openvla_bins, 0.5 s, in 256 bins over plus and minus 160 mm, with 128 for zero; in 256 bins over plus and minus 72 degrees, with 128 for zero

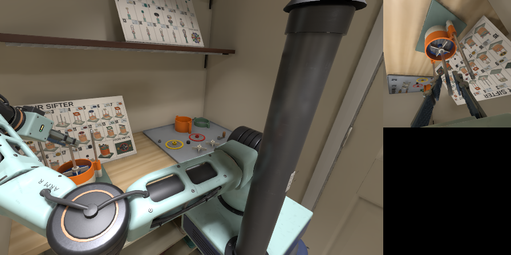R -411 47 588, 5 34 94, -99 -11 9, 34. Base. Camera 499, 6 -91 -40

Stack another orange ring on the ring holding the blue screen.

158 67 130 124 130 133 93 128 128 128
